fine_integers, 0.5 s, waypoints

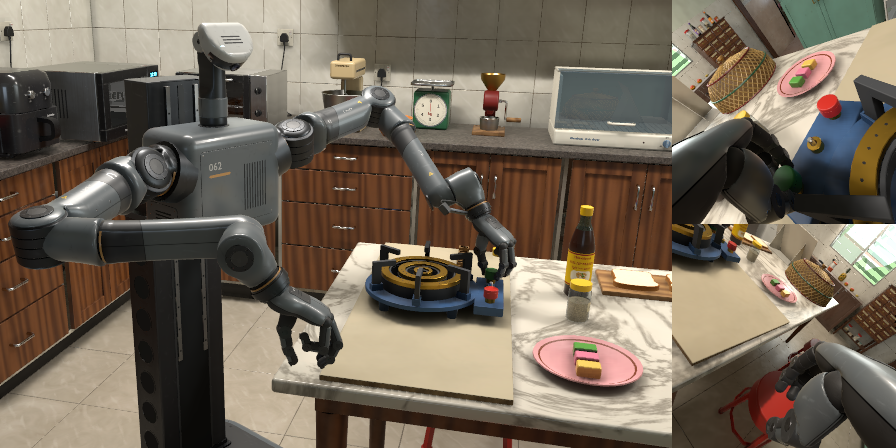R 562 -251 123, 0 0 -100, 71 70 0, 30, tips 17 23 123, 26 70 125, 6 70 124, -13 40 66. L 548 427 79, 1 0 -100, -100 4 -1, 20, tips 14 -26 123, 25 -64 124, 6 -62 124, -14 -43 56. Base. Camera 1270 -1042 681, -61 74 -29, 77 64 2
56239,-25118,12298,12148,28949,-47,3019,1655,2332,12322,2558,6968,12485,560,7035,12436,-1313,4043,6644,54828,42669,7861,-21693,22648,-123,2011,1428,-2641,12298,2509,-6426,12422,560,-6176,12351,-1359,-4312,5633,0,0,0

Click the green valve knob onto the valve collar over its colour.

56359,-24995,12256,12151,28953,-67,3070,1646,2332,12317,2561,6963,12487,560,7030,12440,-1330,4041,6654,54667,42803,8023,-21755,22710,-23,530,1946,-5573,11293,2413,-4776,11957,560,-4908,11785,-1350,-4322,5635,3,0,-6
